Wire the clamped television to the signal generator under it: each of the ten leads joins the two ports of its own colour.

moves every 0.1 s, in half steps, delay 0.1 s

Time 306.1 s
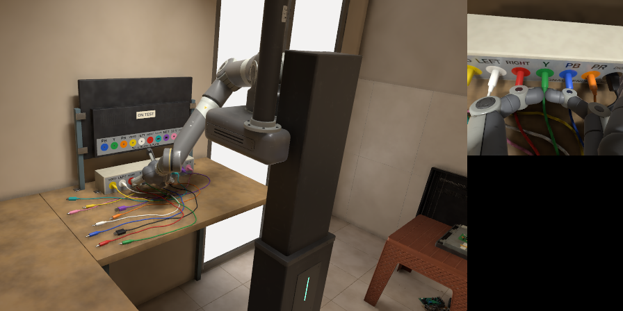C518 R418654604450562561575497566002t500485657i530621660m500510659r470621660e501535600

R503492499t500490501m500513502r500503497
R507480493t500491501m500512502r500501499
R506470483t500492501r500505495
R508464477500500500500t500497501m500501500
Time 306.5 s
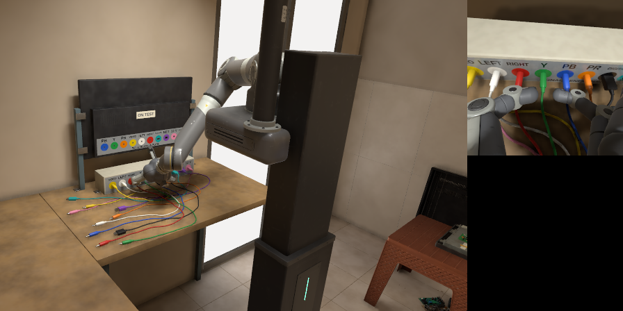C518 R419651602450562561576497565026t500475657i530625657m500524660r470623659e503532601

R511458469501490498500t500501501m500497500r500503497
R511456462499480497500t500503500
R511458454499472497500m500497500
R511462447499468497500
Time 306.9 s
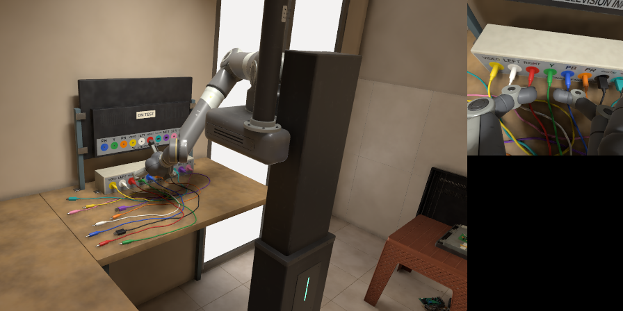C518 R421642595445562555568496573023t500476658i530625657m500522660r470623658e504525602

R509470442501466496500
R507476438501464496500
R505480429499464497500
R506486425499464497500
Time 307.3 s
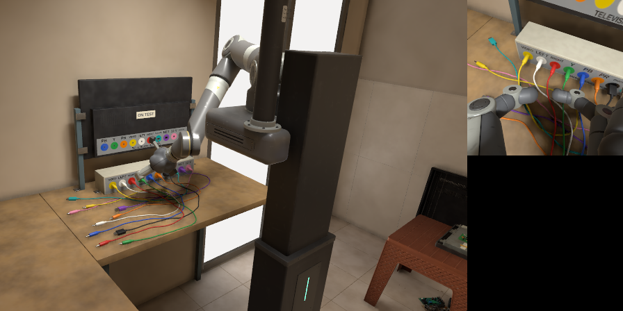C518 R423636581434564539546494588021t500477658i530625657m500521660r470623658e505514602

R506494418502464497500
R505500415502464497500
R507506409499466497500
R511512407499466497500
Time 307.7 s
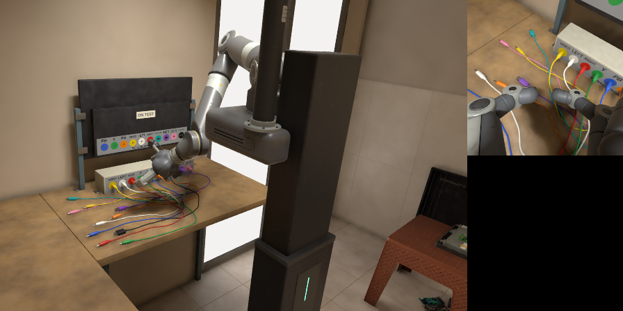C518 R424634562427565521520491598021t500477658i530625657m500521660r470623658e501510600

R515516404502466497500
R519518405502468497500
R523520405502470497500e457524486
R529524409502470497500e458530484
